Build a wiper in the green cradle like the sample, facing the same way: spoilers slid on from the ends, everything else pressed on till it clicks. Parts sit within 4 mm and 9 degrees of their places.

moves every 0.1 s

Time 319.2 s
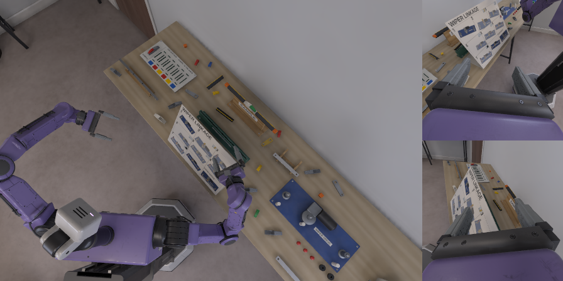C572 R514745317479538590584460536094e517801235 L386764352588541478465526410094e311705293

R500500500500500500460 L500500500500500500460
R500500500500500500460 L500501500500498501460
R500500500500500500460 L499503501499494502468
R500500500500500500488 L498506502499488503500
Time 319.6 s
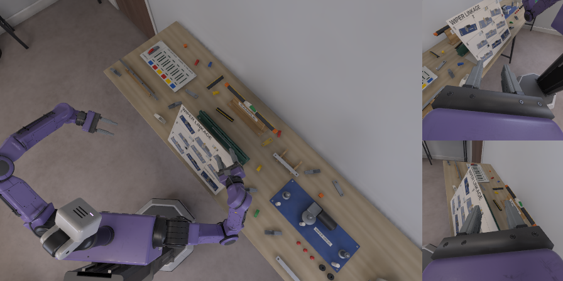C572 R514745317479538590584460536042e517801235 L386765352588543481468526409042e311704292

L497508503498482504500
L496510503498478505500
L495510503497477505500
L495510504497476506500
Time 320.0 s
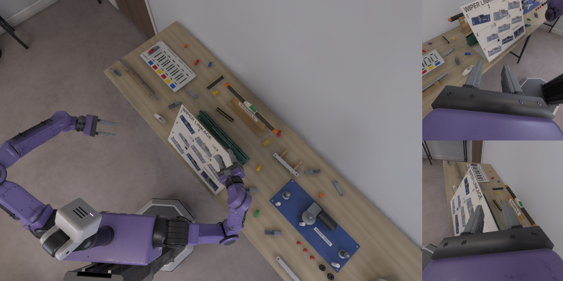C572 R514745317479538590584460536042e517801235 L385768353588547501490522403042e309700286

L494510504497476505500
L493511504496476505500
L492511503496476505500
L492510503495476505500
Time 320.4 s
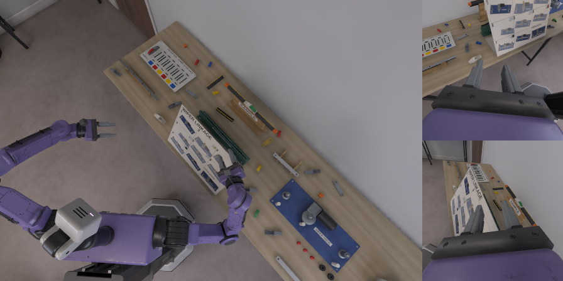C572 R514745317479538590584460536042e517801235 L382772354582552523517517403042e309695280

L491509503495476505500
L491509503495477504500
L490509502495477503500
L489508502494476503500
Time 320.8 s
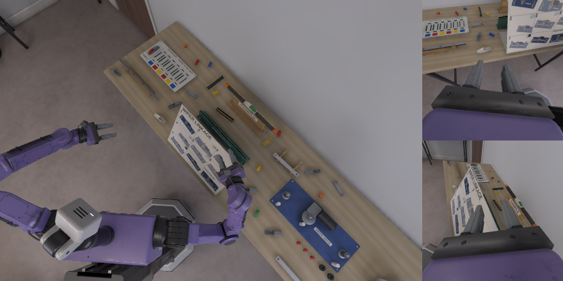C572 R514745317479538590584460536042e517801235 L379775355571558541542513410042e309692275

L488507502494476503500
L487506502494476502500
L487505502494476502500
L486504502494476501500
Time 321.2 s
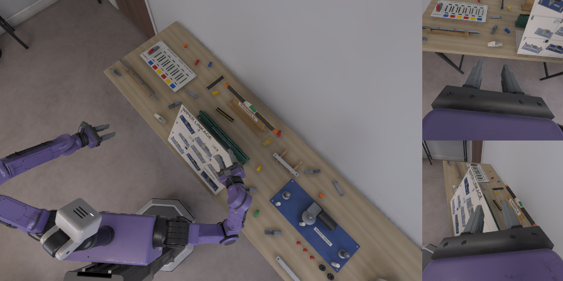C572 R514745317479538590584460536042e517801235 L375777356556563555565508424042e307691271

L486503502494476501500
L486501501494476501500
L485500501493476501500
L486499501493476500500
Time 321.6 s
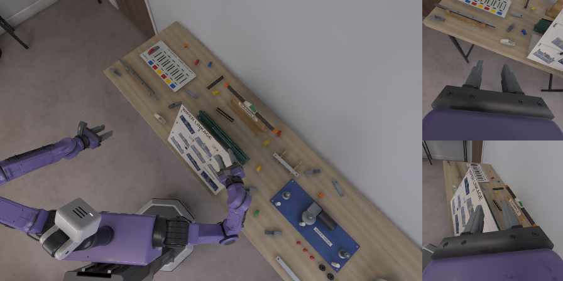C572 R513745317479538590584460536042e517801235 L370777356539567563583504445042e302694270

L486498501494476499500
L482491501495480499500e495501492
L473480502497487499500e473515485
L470473503498493500500e453535484
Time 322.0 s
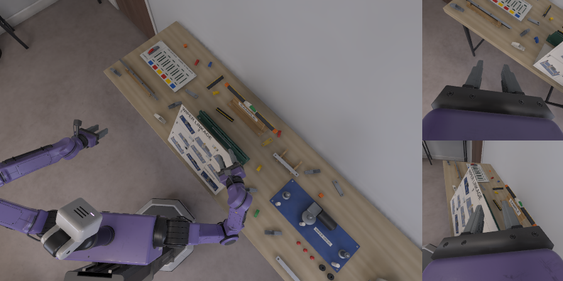C572 R514745317479538590584460536042e517801235 L364773357526570566593500464042e300695267

L472472502e448547488
L481479501e461541494
L490489501e479524497
Le492509499
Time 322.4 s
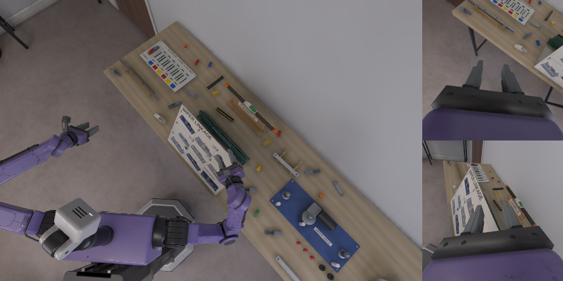C572 R513745317479538590584460536042e517801235 L357767357525571566594500465042e286708264

L500499501500500500500
L500499500
hold
hold
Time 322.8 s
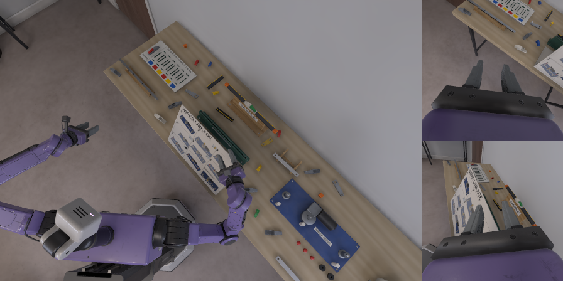C572 R514745317479538590584460536042e517801235 L357766357525571566594500465042e285708264

R500499500
R500495500e500495500 L501496500e500495500
R500488500e500488500 L500489500e500488500
R500480499e500480500 L500480500e500479500
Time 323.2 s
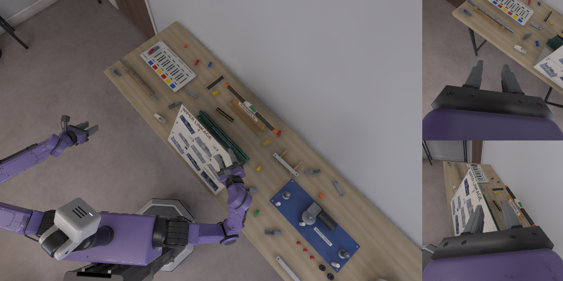C572 R514742317479538590584460536042e517799235 L357764357525571566594500465042e285707264

R500472499e502473501 L499472500e500475499
R500467499e504469502 L500467500e500472498
R500469500e503470502 L500468500e500472499
R500472500e501472500 L500471500e500473499
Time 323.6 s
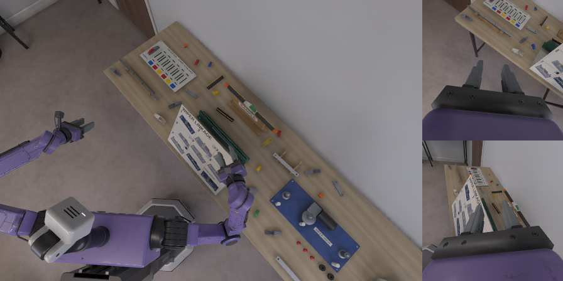C572 R514732317479538590584460536042e518790235 L357754357525571566594500465042e285698263

R500473501e500473500 L500473500e500473500
R500473500e500473500 L500473500e500473500
R500474500e499474500 L500474500e500473500
R500474500e499475500 L500474500e500474500
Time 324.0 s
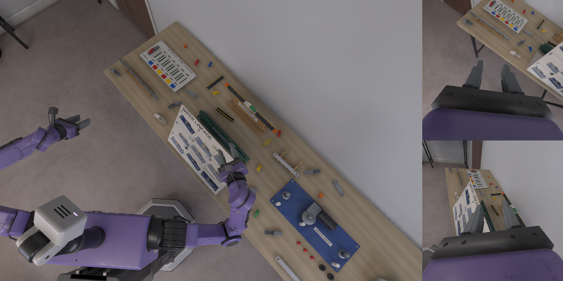C572 R514723317479538590584460536042e518781235 L357745357525571566594500465042e285689263

R500474500e499474500 L500474500e500474500
R500477500e497476499 L500477500e500474501
R500483500e495481497 L500483500e500477502
hold
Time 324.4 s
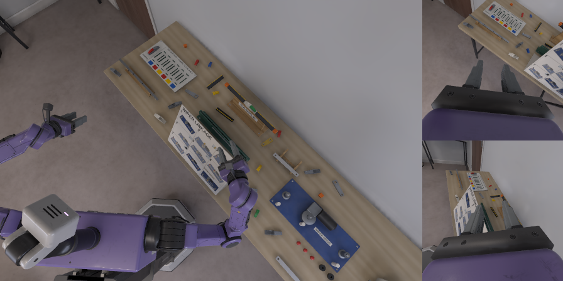C572 R514716317479538590584460536042e518773235 L357738357525571566594500465042e285681263

hold
hold
L500499500
hold
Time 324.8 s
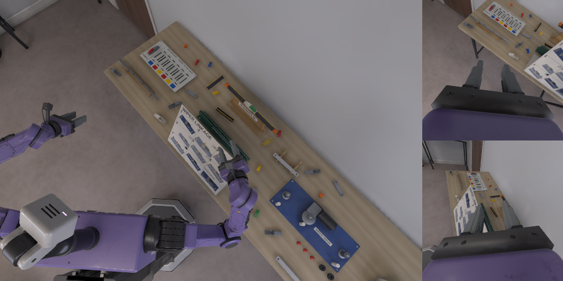C572 R514716317479538590584460536042e517772235 L357737357525571566594500465042e285679264

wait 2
R500499500
R501498500500501501500
R502497499501501502500
R504495498501502504500
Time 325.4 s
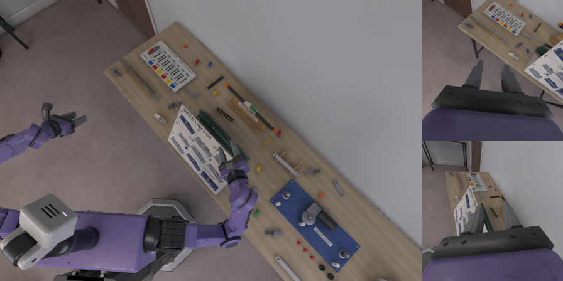C572 R514715317480537591585461535042e517772235 L357737357525571566594500465042e285679264

R506493498502503506500e497503508
R508491497503505508500e496503511
R510489497503505509500e496504514
R512487496504506511500e496504516
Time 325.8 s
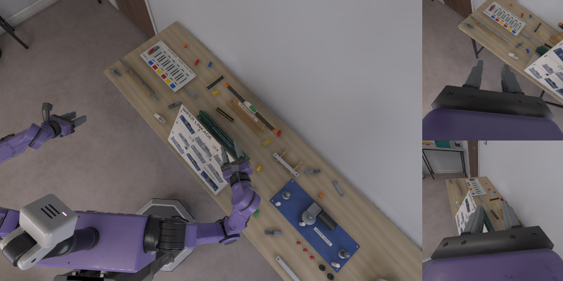C572 R517712316481533593590468530042e516773238 L357737357525571566594500465042e285679264

R514485495504506513500e496503518
R515484494505507516500e495504521
R516483493505507518500e494503523
R517482492506507520500e493503526
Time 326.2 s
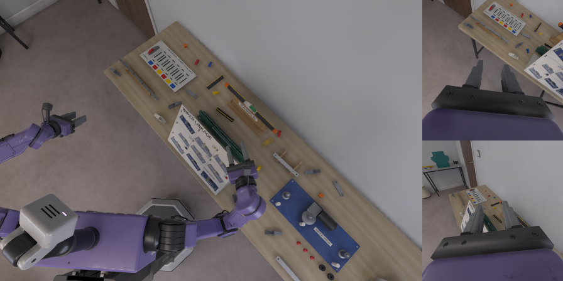C572 R522707314483524596596484521042e514774244 L357737357525571566594500465042e285679264

R518481491507507522500e492502529
R518481490508507525500e491501532
R518480489508506527500e491499535
R518480489509504530500e490496537
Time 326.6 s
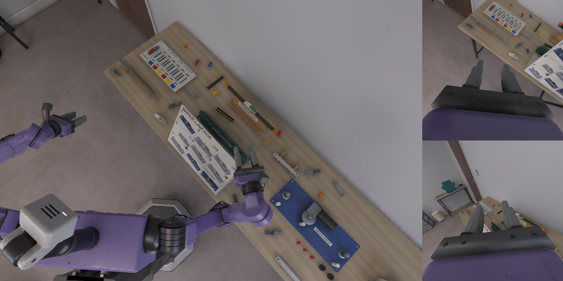C572 R528700310485511598598511513042e511774255 L357737357525571566594500465042e285679264

R518480489509503531500e489493540
R517480489510501534500e488490542
R516479489510499536500e488486544
R515479489511496537500e487482545
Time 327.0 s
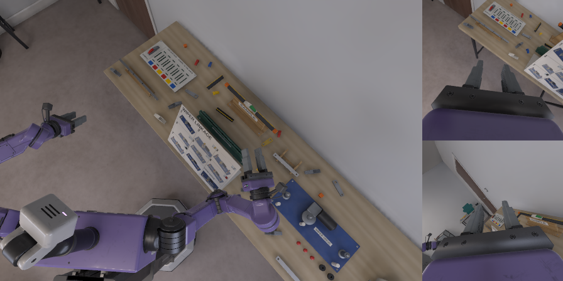C572 R534693307485494599586548516042e508771268 L357737357525571566594500465042e285679264

R513479490511493538500e486477546
R511478491512490540500e485472546
R509476491512486541500e484467547
R506475492512483541500e483462546
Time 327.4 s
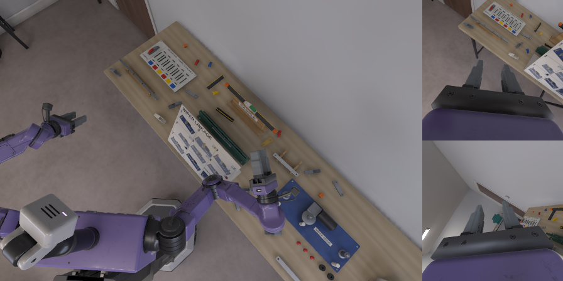C572 R538686303481473594553578533042e502763284 L357737357525571566594500465042e285679264

R504473493512477540500e482456544
R501472494515469539500e479451542
R498472494522457534500e475448539
R497478492533447525500e471449535
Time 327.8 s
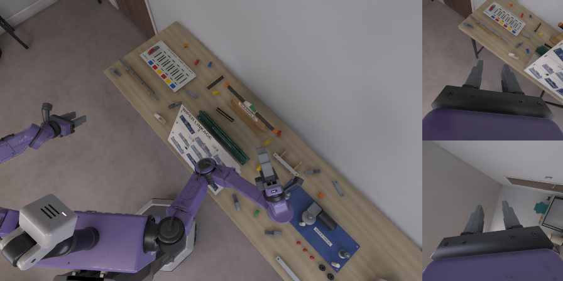C572 R538677301465444575498581559042e495747299 L357737357525571566594500465042e285679264

R501487488546444516500e470451529
R510500479561454510500e471452523
R523514470576479512500e469449519
R532528465583509523500e471448514
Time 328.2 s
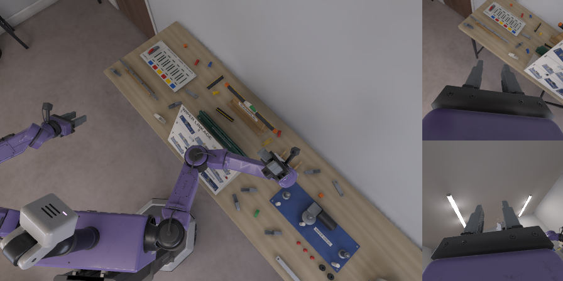C572 R543677294456410499456521587042e486731307 L357737358525571566594500465042e285679264

R536541467579531539500e476448509
R534551475570541555500e477450505
R530561488560541568500
R523568505549534578500
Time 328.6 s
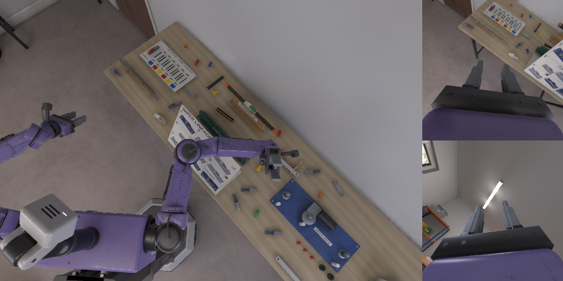C572 R554694286496422437512437577042e478714309 L357737357525571566594500465042e285679264

R515568522535522579500e483444492
R506558536520508571500e488442487
R497544547510496561500e493443482
R488531557504487553500e494445478
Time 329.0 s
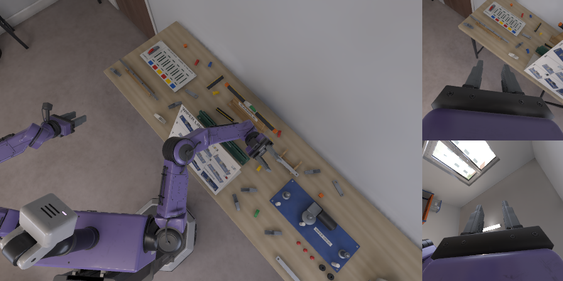C572 R556714298541455420567456559042e473695306 L357737357525571566594500465042e285679264

R478520566502480548500e494446474
R466507574500475543500e494448471
R455493579499470538500e494449467
R453482582491463535500e499453464
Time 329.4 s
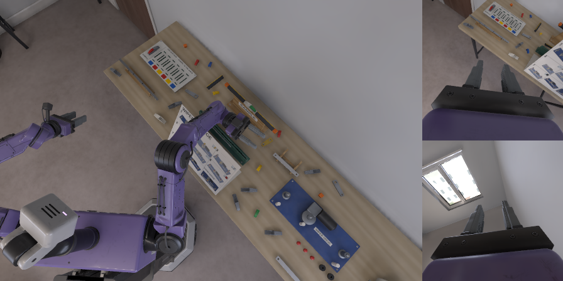C572 R544716323578486439561490579042e471678297 L357737357525571566594500465042e285679264

R466482588472453533500e516460463
R486499594448442528500e537473466
R493524598432433518500e554487472
R479546598428428507500e562499475
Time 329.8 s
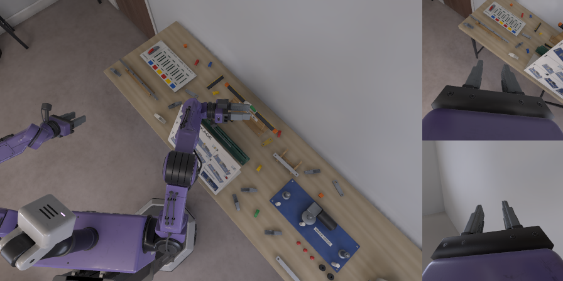C572 R537716354600498505497552585042e479667286 L357737357525571566594500465042e285679264

R447557593435424499500e563507477
R408558581454425502500e560515479
R387548561481440520500e550520487
R388537538504468545500e536522497
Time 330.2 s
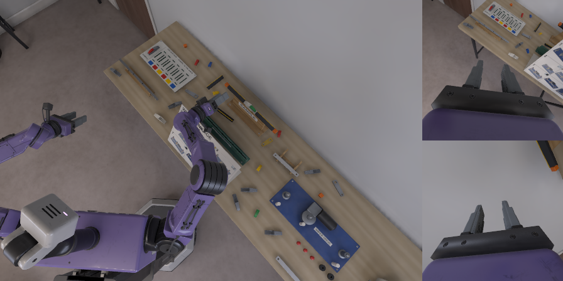C572 R508733380567524570443577529042e498671280 L357737357525571566594500465042e285679264

R401527521515495566500e524522505
R411521511515512578500e517522509
R415513505512521581500e514522509
R415504499507525581500e513522508
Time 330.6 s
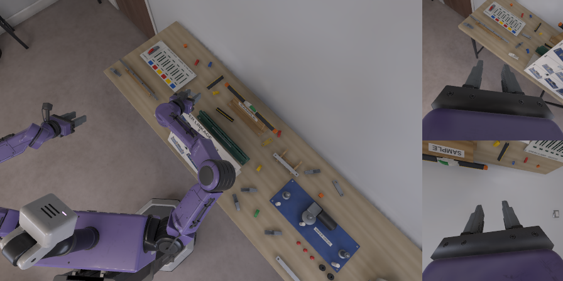C572 R477738384539559571411503546042e504677282 L357737357525571566594500465042e285679264

R415493494502526579500e512521508
R417481491498526577500e512520506
R422470489493526575500
R428460487489525572500
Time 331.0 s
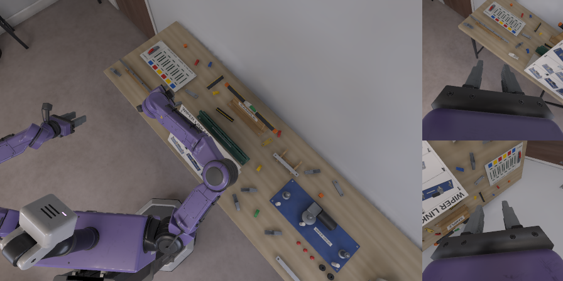C572 R450730381497577563455442568042e507683284 L357737357525571566594500465042e285679264

R436451485485524569500
R445444484482522565500
R457445488480522561500
R474457496480522552500
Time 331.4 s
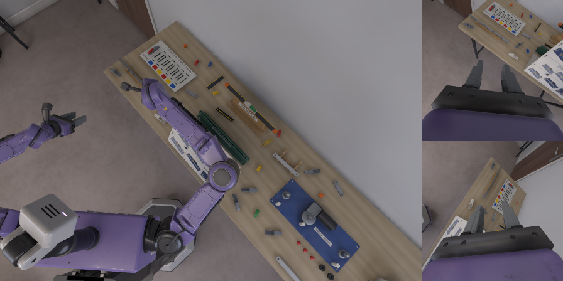C572 R431711376456571555519448583042e510688285 L357737357525571566594500465042e285679264

R490477507480523542500
R504499517481524531500
R513516524483524522500
R519526527486523515500e499506505
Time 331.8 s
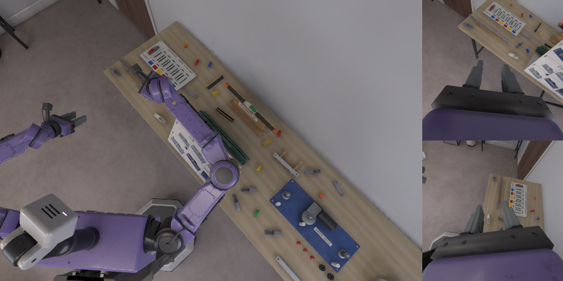C572 R432710382447565554555479581042e511692287 L357737357525571566594500465042e285679264

R522531527488522510500e498504504
R523533525490521507500e497503505
R523533522491519505500e497503504
R522531519493517504500
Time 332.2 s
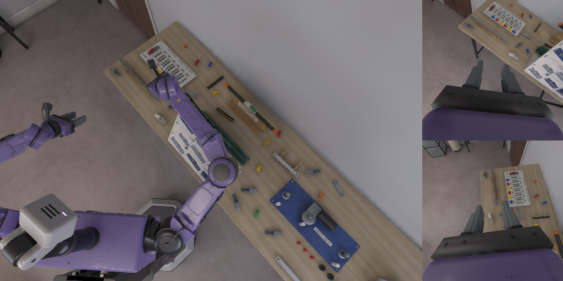C572 R440721390454568557574494567042e510694289 L357737357525571566594500465042e285679264

R521527517494515502500
R519523514496513502500
R516519511496511501500
R513515508497509501500
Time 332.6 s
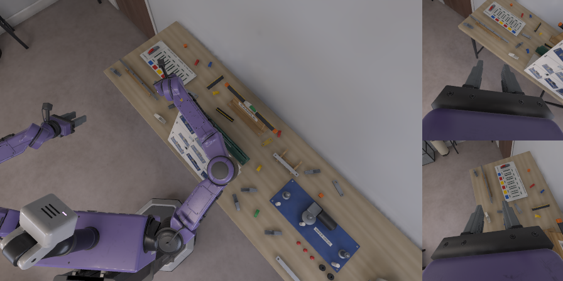C572 R446728395461570560583499555042e510695290 L357737357525571566594500465042e285679264

R509511506498506501500
R506507504499504501500
R503504502
hold
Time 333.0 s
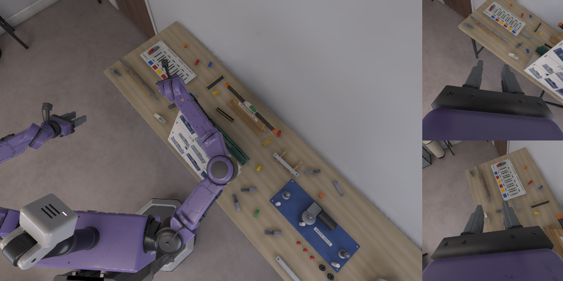C572 R448731396463571561586500552042e510696290 L357737357525571566594500465042e285679264

hold
hold
R500500500
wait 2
B502500500
B510500500
B520500500
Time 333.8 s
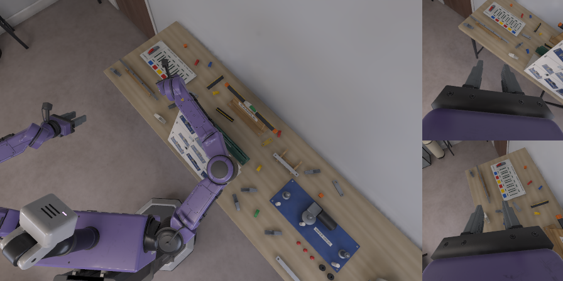C572 R448730397463570561586500551042e510696292 L357737358525571566594500465042e286679265

B531500501
B540500501
B549500501
B556500501
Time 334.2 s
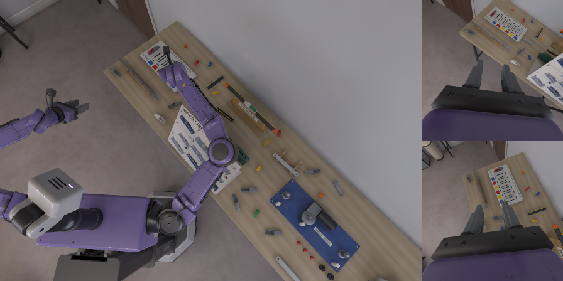C572 R448731414463570561586500552042e511696308 L358737375525571566594500465042e286679281

B562500501
B566500501
B568500501
B568500502
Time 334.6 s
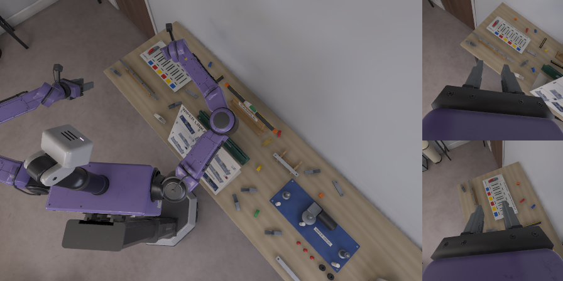C572 R450731442463571561585500552042e512696336 L359737403525571566594500465042e288679309

B567500502
B564500502
B560500501
B554500501
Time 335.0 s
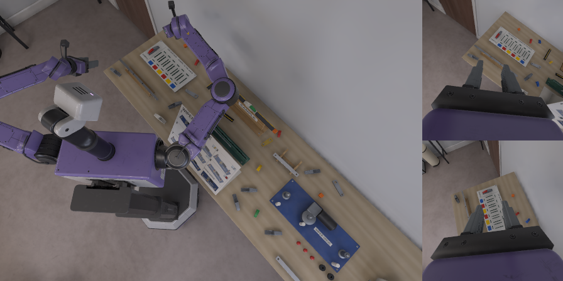C572 R450731470463571560585500552042e513696364 L360737430524571566594500466042e289679336

B546500501
B536500501
B527500500
B517500500
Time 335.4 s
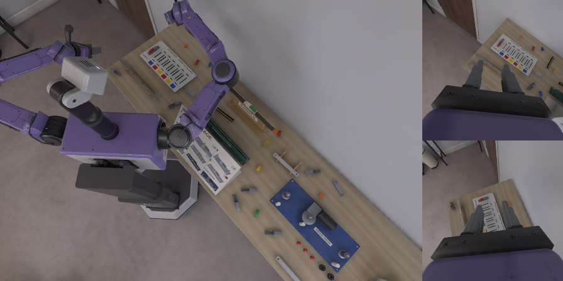C572 R451731487463571560585501552042e514696381 L361738447524571566594500466042e290679352

hold
hold
hold
hold
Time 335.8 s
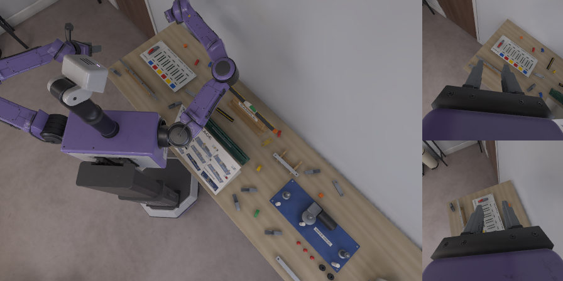C572 R451731488463571560585500553042e514696383 L361737448524571566594500466042e290679354

hold
hold
hold
hold
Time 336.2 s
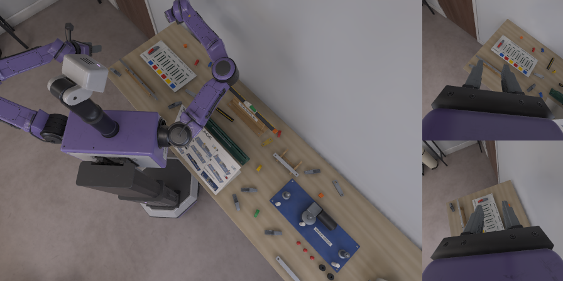C572 R451731489463571560585500552042e514696383 L361737448524571566594500466042e290679354

hold
hold
hold
hold
